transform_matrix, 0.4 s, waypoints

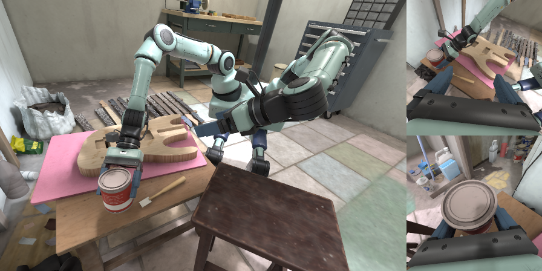R 575 -327 97, 80 18 -57, 22 -98 0, 78. L 445 -111 302, -28 -77 -57, -94 34 0, 94. Camera 878 -61 546, -83 -13 -55, -23 97 11
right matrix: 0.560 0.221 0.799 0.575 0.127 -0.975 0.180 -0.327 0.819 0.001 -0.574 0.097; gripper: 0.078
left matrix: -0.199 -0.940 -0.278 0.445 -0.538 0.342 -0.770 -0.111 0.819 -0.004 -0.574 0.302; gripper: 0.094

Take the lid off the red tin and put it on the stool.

right matrix: 0.436 0.644 0.629 0.461 0.366 -0.765 0.530 -0.218 0.822 -0.001 -0.570 0.148; gripper: 0.068
left matrix: -0.200 -0.940 -0.278 0.432 -0.538 0.342 -0.770 -0.146 0.819 -0.004 -0.574 0.264
